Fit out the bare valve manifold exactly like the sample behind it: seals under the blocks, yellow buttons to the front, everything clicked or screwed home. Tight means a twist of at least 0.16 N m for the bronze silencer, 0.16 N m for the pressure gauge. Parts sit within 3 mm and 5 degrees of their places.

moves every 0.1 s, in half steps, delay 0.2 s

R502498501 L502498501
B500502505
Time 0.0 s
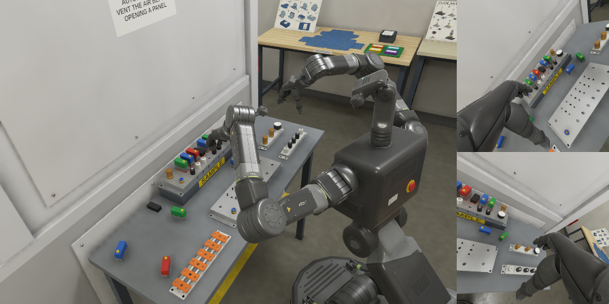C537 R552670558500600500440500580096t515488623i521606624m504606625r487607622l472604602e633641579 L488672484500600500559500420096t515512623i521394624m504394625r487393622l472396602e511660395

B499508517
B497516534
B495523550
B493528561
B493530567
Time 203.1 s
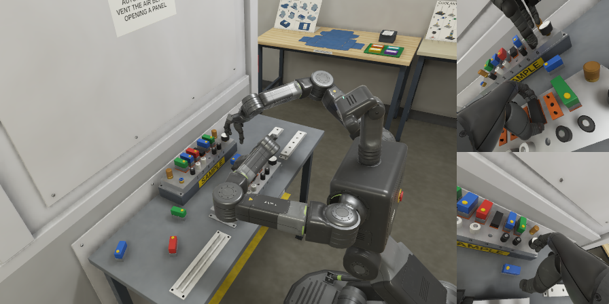C537 R494705557499600500438500578071t515504624i524589625m506590626r490540566l479539560e584654568 L504731521501600502588500452050t515487624i524422625m507421625r490457556l478459551e489685437

Li500499500m500499500
R501498498500506500500 L501492498t500501500i500499500m500499500
R501498498500530500500e477490478 Lt500501500i500498500m500498500
R501500498500560500500 L501496498t500502500i500498500m500498500
R499498497500586500500 L502484496t501508500i500491500m500492500r500502504l500500502
R499500497500602500500e423506432 L498468495t501496500i499503500m499503500r500503510l501502509
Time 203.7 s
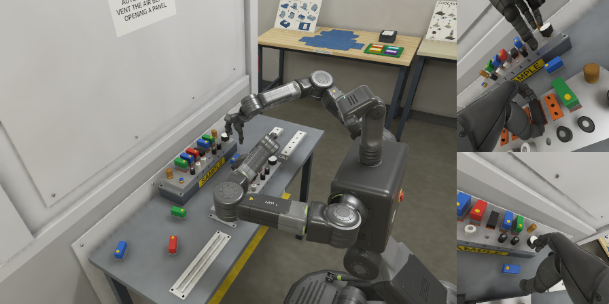C537 R494705557499600500455500589071t515504624i524589625m506590626r490540566l479539560e580652564 L504730521501600502588500452056t514490624i524419625m507419626r490457556l478459551e489684437

R501498498500608500500 L484458486t500490500m499505500
R502496496500608500500 L465456471500498500500t500488500i500512500m499512500
R503498497501598498500e429530424 L439466450500496500500t500495500i500505500m500506500r500500502e484478438
R502502496501580498500 L419478437500492500500t500496500i500504500m500505500
R501522498500548500500 L410486428500490500500t500501500i500501500m500501500
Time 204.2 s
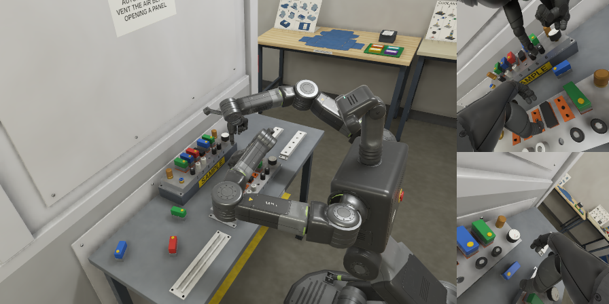C537 R494705557499600500542501591071t515504624i524589625m506590626r490540566l479539560e561656547 L497721516501600502588500453043t515483625i524425626m506425626r490460566l479461560e488680430

R503546499500520500500e485528489 L406488426499488502500t501484497i499509498m500509497r500500499l500500498
R504562502 L406488426499488502500t500498500i500501500m500500499r500500501l500501500
R504566502 L409486430499488502500m500499500r500500501
R504566502 L407490429498488499500r500500501l500500501
R503558499 L407494429498488499500e503502435
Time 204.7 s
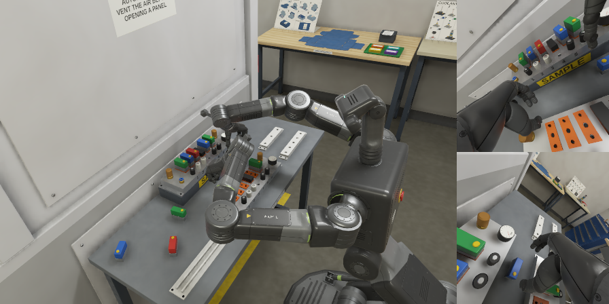C537 R494717557500600500560500580071t515504624i524589625m506590626r490540566l479539560e557664543 L474718498501600502592500462034t515477624i523428625m506428624r490460566l479461560e485680409

R502534501 L406500426499490502500e505504441
R504512502 L408504427499490502500e507506442
L410506428499488502500e508506453
R504498500 L409506430499488502500
L407508429499488502500
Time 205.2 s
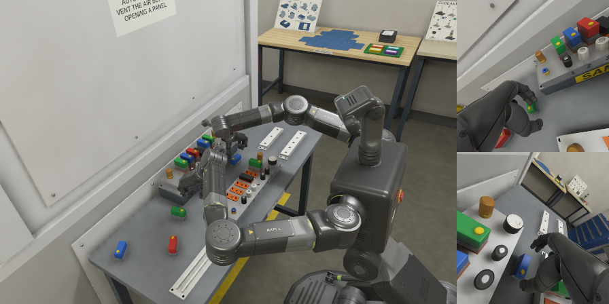C537 R493725557500600500560500580071t515504624i524589625m506590626r490540566l479539560e556668545 L449719479501600501596499471038t515480625i524427625m506427625r490460567l479461560e487681394

L407510429500488500500
L409508430500490500500
L409506430499490502500e504502486
L410506428499488502500e500500496
L408508427499488502500e499502502
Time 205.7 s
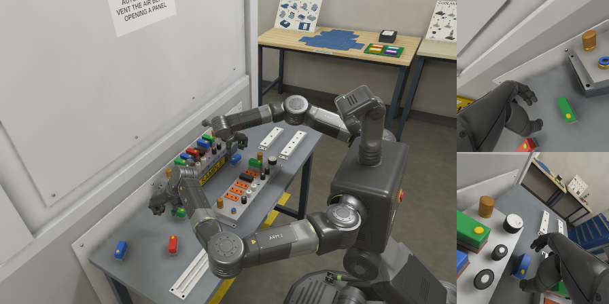C537 R493725557500600500560500580071t515504624i524589625m506589626r490540566l479539560e556668545 L425722461501600500598499480038t515480625i524427625m506427625r490460567l479461560e488683387

L407508429501488503500e498506510
L409506430499490502500e494504523
L413506431499492502500e491504533
L420506439499494502500e492504542
L438504452
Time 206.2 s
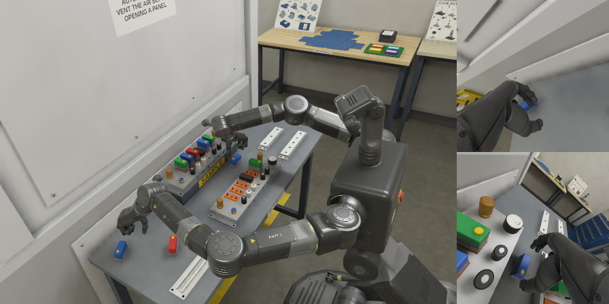C537 R493725557500600500560500580071t515504624i524589625m506590626r490540566l479539560e556668545 L401724443501600500599499489038t515480625i524427625m506427625r490460567l479461560e487683391

L461502469
L482498487
hold
L504496502
hold
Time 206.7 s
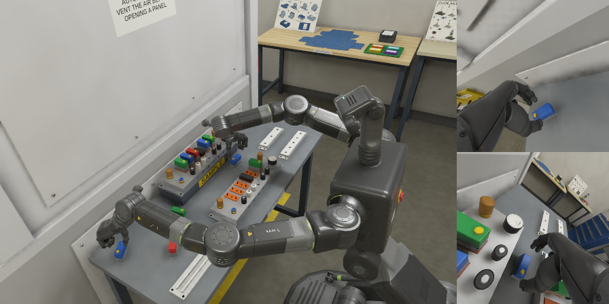C537 R493725557500600500560500580071t515504624i524589625m506590626r490540566l479539560e557668545 L391725435501600500600499491038t515480625i524427625m506427625r490460567l479461560e486683398

L504498500
R502502501500498500500 L505502502
R501510503500496500500 L505508504501498503500
R504522502500496500500 L505520504
R504538502e495518498 L505534502
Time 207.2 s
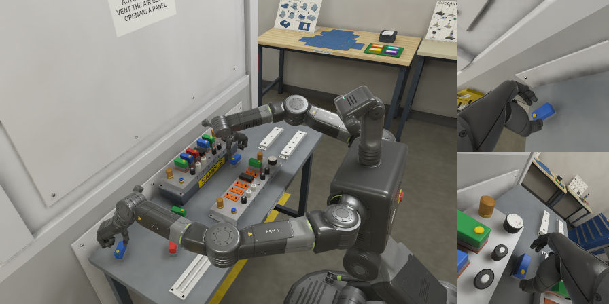C537 R493726557500600500559500581071t515504624i524589625m506590626r490540566l479539560e556668545 L392726436500600500600500491038t515480625i524427625m506427625r490460567l479461560e486684397

R504540502t500506500i500495500m500494500e494516495 L504534502t500493500i500506500m500505500
R503530499t500512500i500489500m500489500e494516495 L504526500t500487500i500511500m500511500
R503514499t500512500i500488500m500488500 L504512500i500512500m500512500
Rt500511500i500488500m500488500 Lt501488497i499506498m500505498r500500499l500500499
Rt501506500i500497500m500496499 Lt503474490i498512496m499510495r500500497l500500497
